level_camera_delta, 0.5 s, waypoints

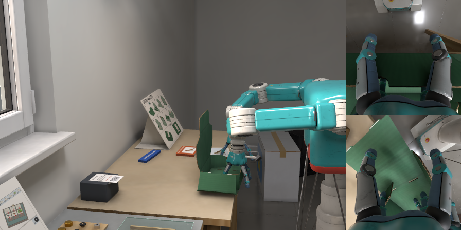R 282 615 1878, 3 100 -1, -5 -1 -100, 126, tips 0 -73 123, 73 0 123, 0 73 123, -73 0 123. L 257 649 1695, -2 100 0, 50 1 -86, 126, tips 0 72 123, 73 0 123, 0 -73 123, -73 0 123. Base. Camera 1410, 0 21 98, 100 1 0

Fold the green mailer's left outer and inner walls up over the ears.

R501510474502539503500i500500500m500500500r500500500 L500506499499500497491t500501500i499500500m500505502r506500502 B500500500
